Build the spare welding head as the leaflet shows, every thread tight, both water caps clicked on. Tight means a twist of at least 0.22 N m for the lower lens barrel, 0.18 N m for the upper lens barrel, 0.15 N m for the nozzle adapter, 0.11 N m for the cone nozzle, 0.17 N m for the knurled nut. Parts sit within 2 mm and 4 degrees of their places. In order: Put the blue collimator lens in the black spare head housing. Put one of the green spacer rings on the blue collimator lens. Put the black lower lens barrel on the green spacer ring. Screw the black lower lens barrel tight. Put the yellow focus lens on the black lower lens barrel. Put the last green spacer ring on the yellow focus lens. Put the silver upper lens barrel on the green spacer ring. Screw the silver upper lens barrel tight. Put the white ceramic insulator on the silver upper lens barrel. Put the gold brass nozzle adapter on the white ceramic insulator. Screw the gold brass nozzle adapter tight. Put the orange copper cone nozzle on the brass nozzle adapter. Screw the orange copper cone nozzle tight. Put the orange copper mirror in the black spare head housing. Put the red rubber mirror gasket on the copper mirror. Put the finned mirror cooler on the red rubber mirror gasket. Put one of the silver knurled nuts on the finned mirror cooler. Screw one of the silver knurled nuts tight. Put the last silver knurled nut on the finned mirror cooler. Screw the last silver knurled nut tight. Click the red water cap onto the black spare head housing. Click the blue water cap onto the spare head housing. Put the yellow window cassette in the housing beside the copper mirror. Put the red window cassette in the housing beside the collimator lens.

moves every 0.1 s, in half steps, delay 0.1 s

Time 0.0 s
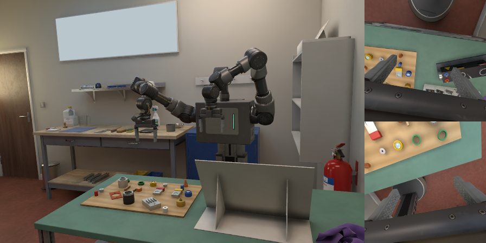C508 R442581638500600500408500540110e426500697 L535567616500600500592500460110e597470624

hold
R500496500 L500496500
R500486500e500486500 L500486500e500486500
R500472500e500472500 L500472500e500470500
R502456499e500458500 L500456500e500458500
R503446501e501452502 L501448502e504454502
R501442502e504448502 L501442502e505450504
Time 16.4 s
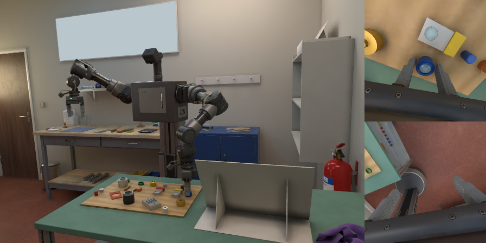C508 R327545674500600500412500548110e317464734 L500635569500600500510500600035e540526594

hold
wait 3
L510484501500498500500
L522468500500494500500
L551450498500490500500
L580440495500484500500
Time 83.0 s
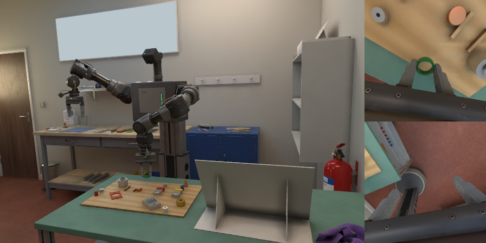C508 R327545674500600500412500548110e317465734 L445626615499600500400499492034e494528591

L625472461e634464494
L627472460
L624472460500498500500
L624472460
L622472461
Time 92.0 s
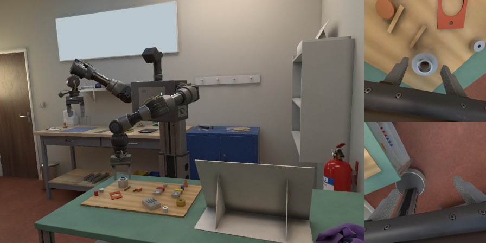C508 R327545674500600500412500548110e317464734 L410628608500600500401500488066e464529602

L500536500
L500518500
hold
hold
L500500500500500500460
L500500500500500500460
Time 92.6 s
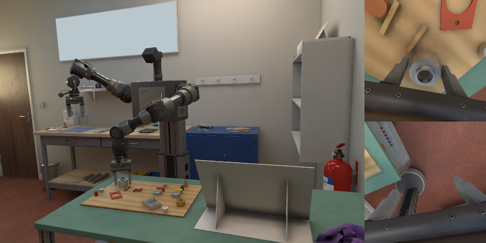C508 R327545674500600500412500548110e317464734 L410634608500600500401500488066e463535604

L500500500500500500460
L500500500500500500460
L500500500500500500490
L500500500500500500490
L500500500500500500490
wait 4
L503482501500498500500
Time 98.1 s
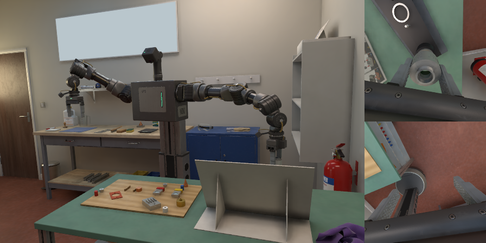C508 R327545674500600500412500548110e317464734 L606601563500600500567500574052e575516614

L500528500
L500520500
hold
L500502500
L500502500
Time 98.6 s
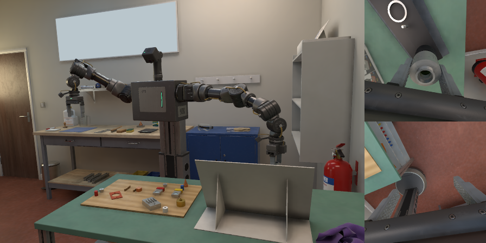C508 R327545674500600500412500548110e317464734 L606606563500600500567500574052e574519614

L500506500
L500508500
L500506500
hold
hold
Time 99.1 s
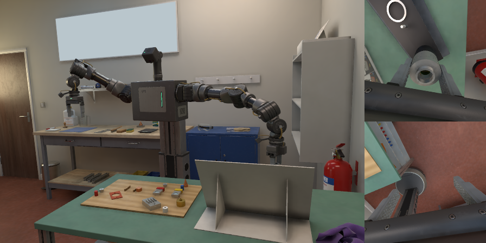C508 R327545674500600500412500548110e317464734 L606607563500600500567500574052e574519614

hold
L500500500500548500500
L500502500500596500500e504498502
L500502500500624500500e503500501
L500500500500626500500e498504501
L500502500500628500500
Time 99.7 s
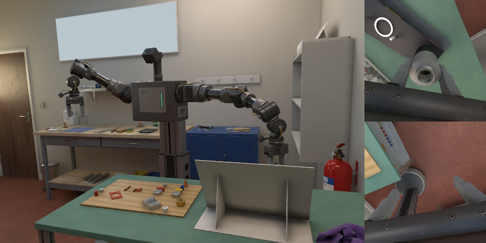C508 R327545674500600500412500548110e317464734 L606607563500600500595500532052e574519614

L500502500500628500500e498502501
L500502500500630500500
L500502500500628500500e501500502
L500502500500628500500
L500500500500628500500e500502500
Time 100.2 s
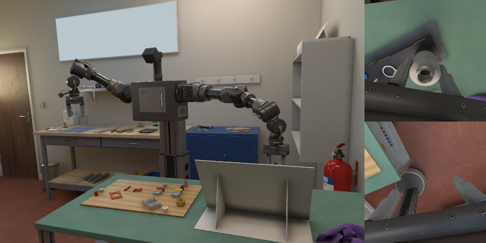C508 R327545674500600500412500548110e317464734 L606607563500600500573500432052e574519614

L500500500500628500500
L500502500500626500500e500502500
L500502500500626500500
L500502500500626500500e499506498
L500502500500628500500
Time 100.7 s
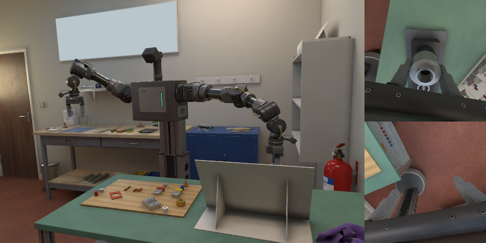C508 R327545674500600500412500548110e317464734 L606607563500600500475500403052e575519614

L500500500500628500500
L500500500500630500500e500502500
L500502500500628500500
L500502500500626500500
L500502500500626500500e499502498
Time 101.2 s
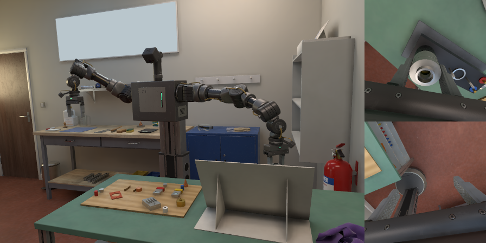C508 R327545674500600500412500548110e317464734 L606607563500600500403500477052e575519614

L500502500500628500500
L500502500500628500500
L500502500500628500500
L500500500500620500500
L500500500500586500500
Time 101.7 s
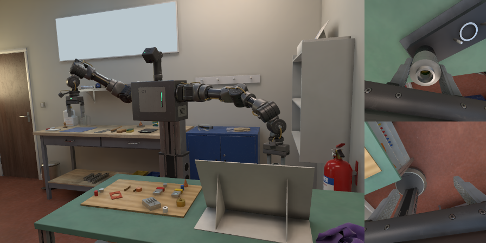C508 R327545674500600500412500548110e317464734 L606608563500600500433500574052e575518614

L500502500500546500511
L500502500500516500500
hold
hold
L500498500500492500500
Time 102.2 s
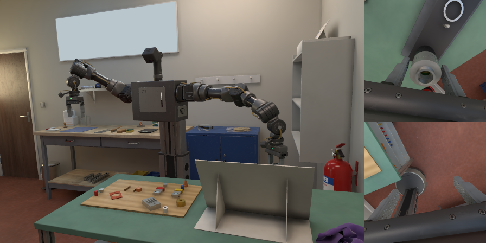C508 R327545674500600500412500548110e317464734 L606608563500600500468500595063e575517614

L500498500500450500500
L500500500500406500500
L500500500500376500500
L500500500500370500500
L498500501500372500500
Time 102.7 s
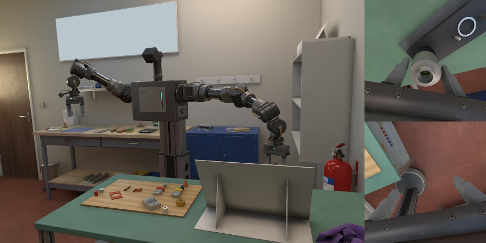C508 R327545674500600500412500548110e317464734 L606608563500600500425500566063e574519614

L500500500500370500500
L501500502500370500500
L500500500500370500500
L498500501500372500500e495510496
L497500499500370500500e497504499
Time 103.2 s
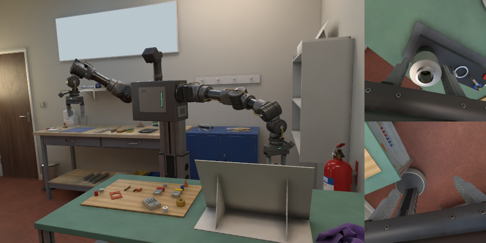C508 R327545674500600500412500548110e317464734 L606608563500600500407500464063e573522613

L501498502500370500500e501500502
L500498500500370500500e499500498
L500498500500372500500e500498500
L500500500500370500500e499500498
L500500500500368500500e500498500
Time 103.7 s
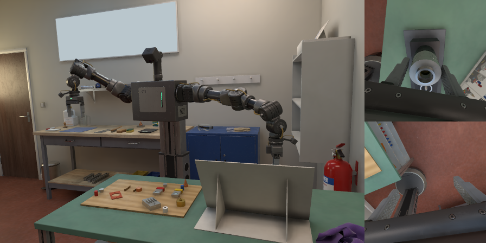C508 R327545674500600500412500548110e317464734 L606608563500600500488500401063e573523613

L500500500501370502500e499496498
L500500500500372500500
L499500503500372500500e500504500
L499500503500368500500e500502500
L501500502500370500500e500498500
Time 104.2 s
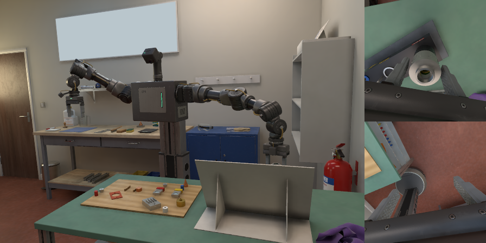C508 R327545674500600500412500548110e317464734 L606608563500600500583500444063e573523613

L500500500500370500500e500498500
L500498500500370500500e497500499
L500498500500372500500e499498498
L500500500500370500500
L498500501498370501500e500506500
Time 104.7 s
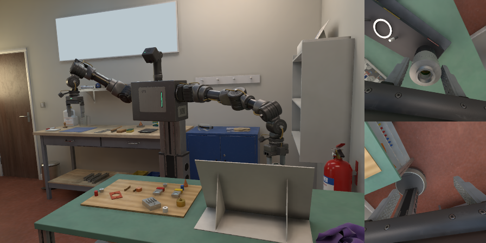C508 R327545674500600500412500548110e317464734 L606608563500600500588500548063e572523612

L498500501498376501460e497510495
L500500500500410500460e495504496
L500500500500452500460
L500500500500482500490
L500500500500494500490
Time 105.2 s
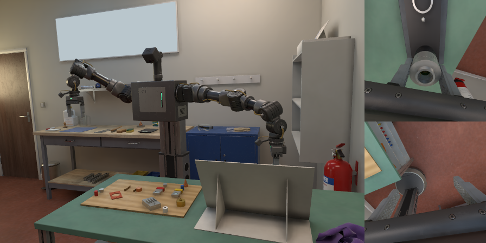C508 R327545674500600500412500548110e317464734 L606608563500600500522500598051e571524612

L500500500500500500490
hold
hold
L500500500500500500500
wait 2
L500500500500546500500
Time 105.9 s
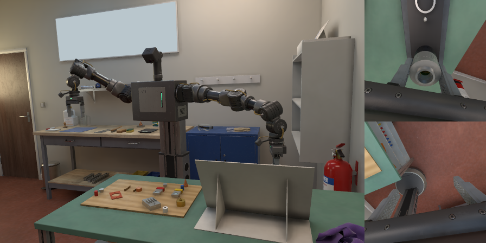C508 R327545674500600500412500548110e317464734 L606608563500600500519500598051e572524612

L500500500500594500500
L500500500500624500500
L500500500500626500500
L500500500500626500500
L500500500500626500500
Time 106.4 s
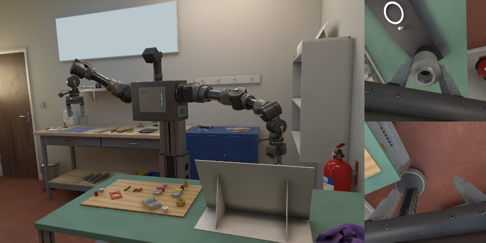C508 R327545674500600500412500548110e317464734 L606608563500600500579500562051e573522613

L500500500500626500500
L500500500500626500500
L500500500500626500500
L500500500500626500500
L500500500500628500500e499496503
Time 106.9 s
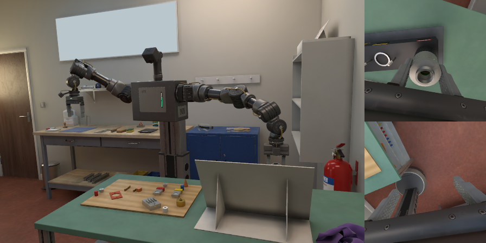C508 R327545674500600500412500548110e317464734 L606608563500600500592500462051e574520614

L500500500500626500500e499502498
L500500500500624500500
L500500500500626500500e498502501
L500500500500628500500
L500500500500628500500e498504501
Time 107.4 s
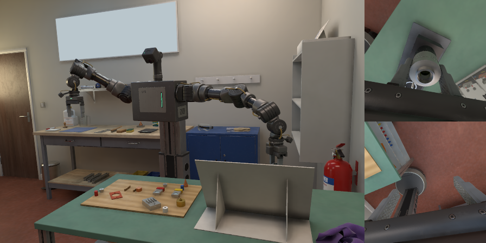C508 R327545674500600500412500548110e317464734 L606608563500600500512500401051e574519614

L500500500500626500500
L500500500500624500500e498502501
L498500501498626501500
L498500501500626500500e500502500
L500500500500628500500
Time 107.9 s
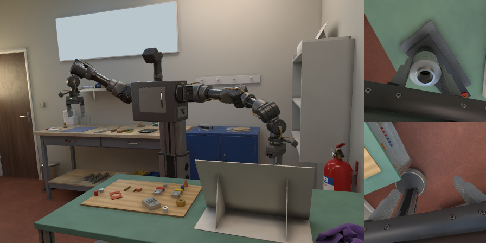C508 R327545674500600500412500548110e317464734 L606608563500600500419500441051e575519614

L500500500500626500500e499502498
L500500500500626500500
L500500500500626500500e498504501
L500500500500626500500
L500500500500618500500
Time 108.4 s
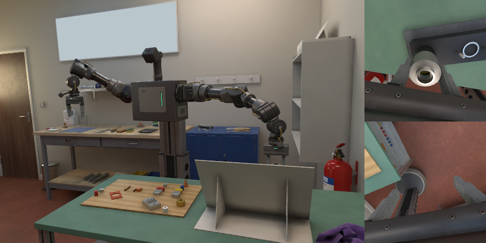C508 R327545674500600500412500548110e317464734 L606608563500600500410500543051e575519614

L500500500500584500500
L500500500500544500512
L500500500500516500500
hold
hold
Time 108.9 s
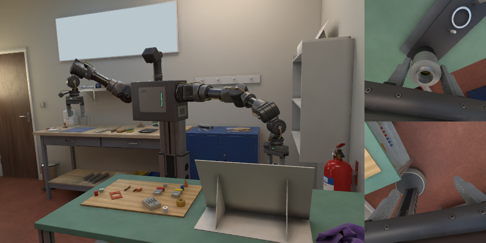C508 R327545674500600500412500548110e317464734 L606608563500600500451500587063e575518614

L501500502500492500500
L500498500500450500500
L500498500500406500500
L500500500500378500500
L498500501500370500500
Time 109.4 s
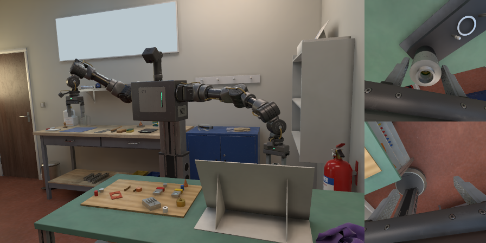C508 R327545674500600500412500548110e317464734 L606608563500600500428500569063e574519614

L498500501500370500500
L500500500500370500500
L500500500500370500500
L498500501500372500500e496506498
L500500500500370500500e501498502
